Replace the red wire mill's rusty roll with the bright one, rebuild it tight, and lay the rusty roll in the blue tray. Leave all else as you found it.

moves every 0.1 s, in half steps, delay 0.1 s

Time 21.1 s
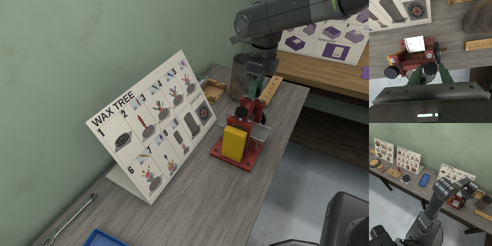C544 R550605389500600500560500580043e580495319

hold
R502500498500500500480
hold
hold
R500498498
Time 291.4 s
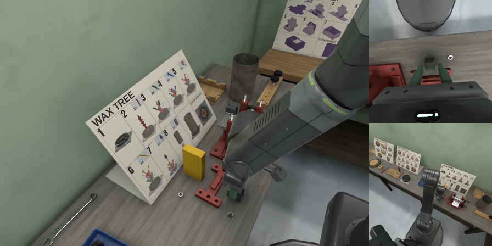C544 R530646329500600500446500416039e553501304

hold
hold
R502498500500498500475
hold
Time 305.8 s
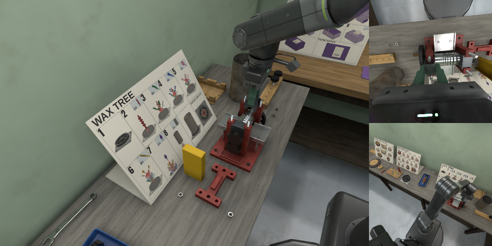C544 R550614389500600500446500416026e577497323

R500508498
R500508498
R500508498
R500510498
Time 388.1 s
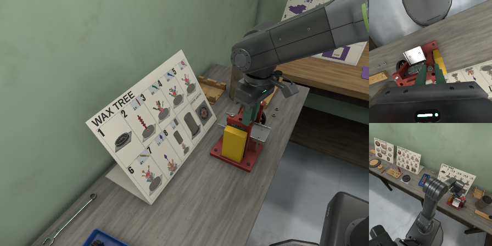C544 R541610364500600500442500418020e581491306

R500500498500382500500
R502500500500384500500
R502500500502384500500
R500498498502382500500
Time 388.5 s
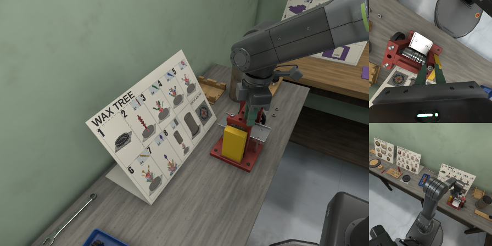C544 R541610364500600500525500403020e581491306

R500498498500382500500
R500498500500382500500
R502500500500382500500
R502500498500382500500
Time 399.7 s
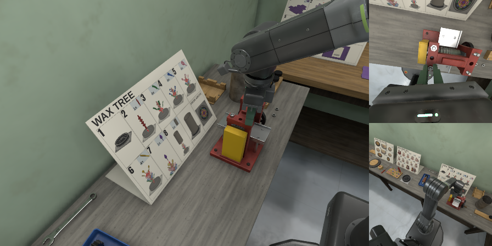C544 R541611364500600500541500591012e581491307

hold
R500498498500500500510
R500498498500500500508
hold
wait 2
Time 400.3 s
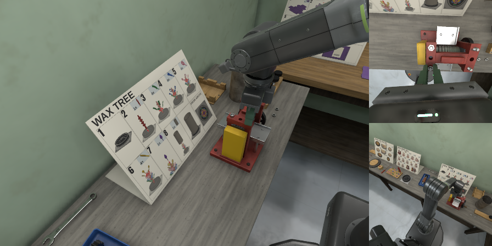C544 R541611364500600500543500590018e581491307

hold
R500500500500492500500
R500500500500452500500
R502500500500408500500
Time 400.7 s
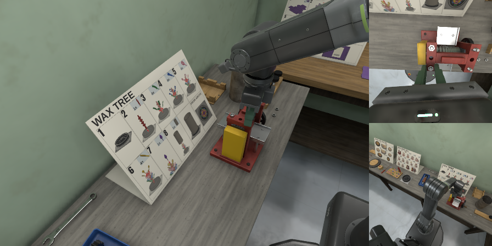C544 R541611364500600500537500593020e580491307

R502498498500386500500
R502498498500382500500
R500498498500382500500
R500500498500382502500
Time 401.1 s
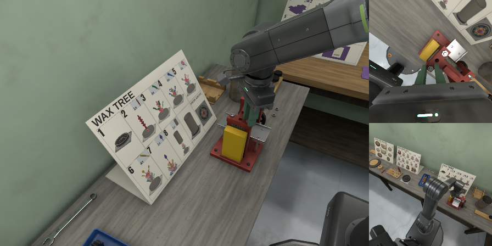C544 R541611364500600500456500590020e581491307

R500500500500382502500
R502500500500382500500
R502498498500382500500
R500498498500382500500
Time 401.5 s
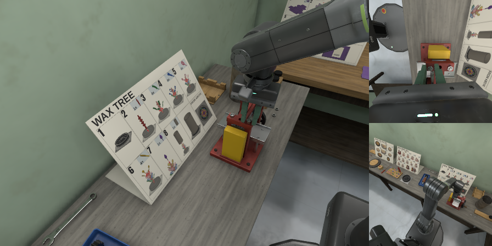C544 R541611364500600500403500524020e581491307

R500498498500384500500
R500500500500384500500
R502500500500382500500
R502500500500382500500
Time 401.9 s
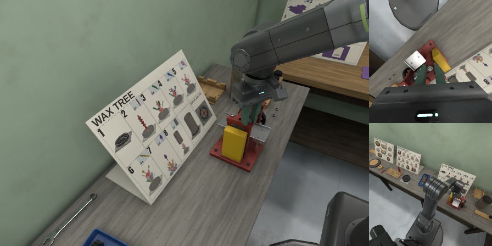C544 R541611364500600500413500451020e581491307

R502498498500382500500
R500498498502382500500
R500498498502382500500
R502500498500382500500
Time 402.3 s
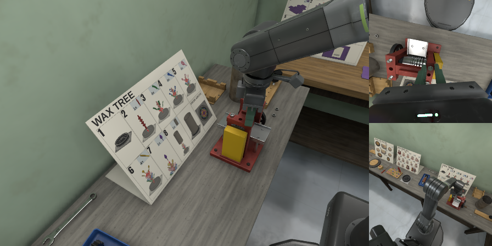C544 R541611364500600500482500402020e581491307

R502500500500384500500
R500500500500384500500
R500498498500382500500
R500498498500382500500
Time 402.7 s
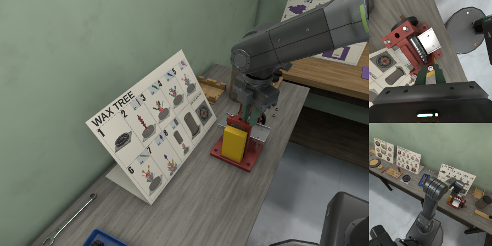C544 R541611364500600500563500423020e581491307

R502498498500382500500
R502500500500390500500
R502500500500430500500
hold
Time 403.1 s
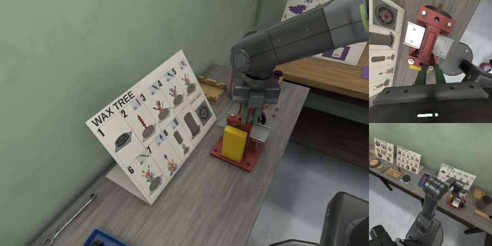C544 R541611364500600500600500504020e580491307

R500498498
hold
R500498498500500500480
hold
hold
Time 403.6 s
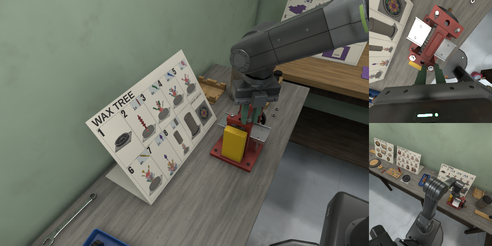C544 R541611364501600500600500509020e580491307

hold
hold
hold
R500500500500508502500
R500500500500546502500
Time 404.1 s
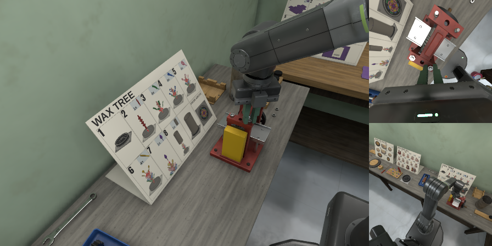C544 R541611364501600500600499508012e580491307

R500500498500590500500
R500500498500610500500
R500500498502612500500
R500500498500614500500
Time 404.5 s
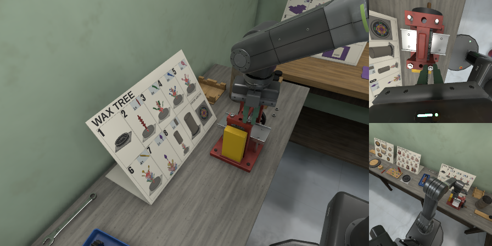C544 R541611364500600500584500446012e581491307

R500500498500614500500
R500500498500614500500
R500500498500614500500
R500500498500614500500
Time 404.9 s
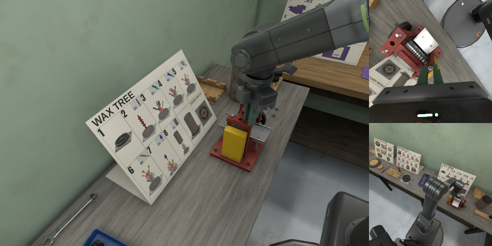C544 R541611364500600500516500401012e581491307

R500500498500614500500
R500500498500612500500
R500500498500612500500
R500500498500614500500
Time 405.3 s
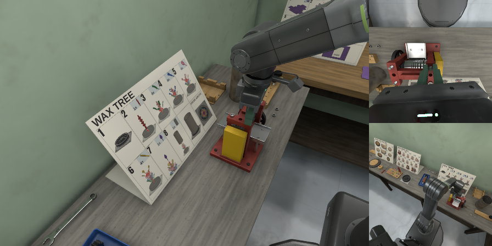C544 R541611364500600500437500422012e581491307

R500500498500614502500
R500500498500614502500
R500500498500614500500
R500500498500614500500
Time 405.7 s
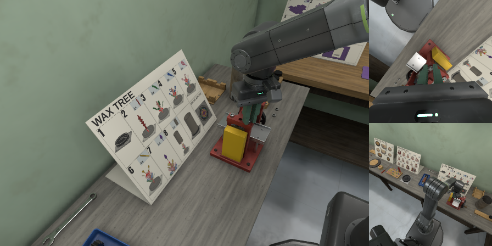C544 R541611364500600500400500496012e581491307

R500500498500614500500
R500500498500614500500
R500500498500614500500
R500500498500614502500
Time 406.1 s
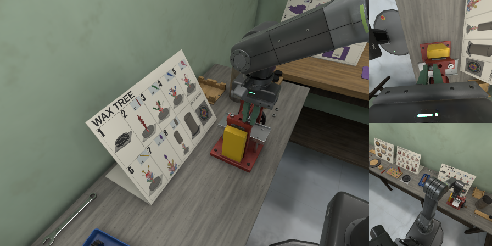C544 R541611364500600500430500572012e580491307

R500500498500606500500
R500500498500566500500
R500500498500524500500
hold
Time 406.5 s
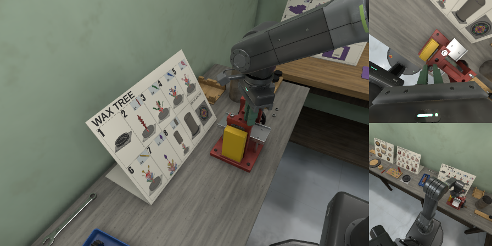C544 R541611364500600500484500599012e580491307

hold
R500500498500502500510
R500500498500500500508
hold
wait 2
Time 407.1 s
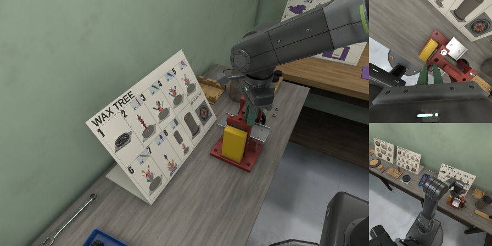C544 R541611364500600500484500599021e580491307

hold
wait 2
R502482500
R504466504500496502500
R515460517500478502500
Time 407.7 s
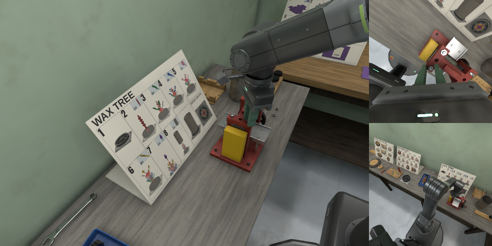C544 R541609364500600500484500599020e582490305

R530466536500456500500
R547480560500432500500
R560494575500412500500
R566506583500402500500
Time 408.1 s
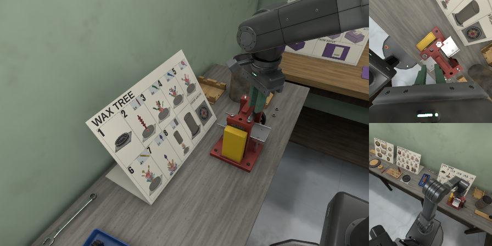C544 R549603374499600499448500585020e585491309

R568516585502398500500
R568526583502400500500
R566532581502402498500
R562540579502404498500
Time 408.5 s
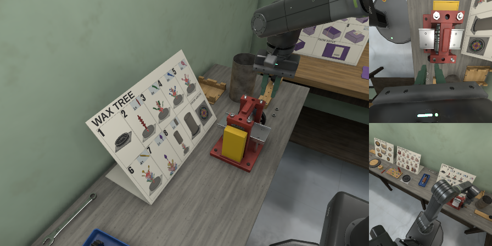C544 R563607392499600499404499528020e585495322

R560546577502406500500
R560554573500410500500
R558560569502416498500
R551568563502422498500
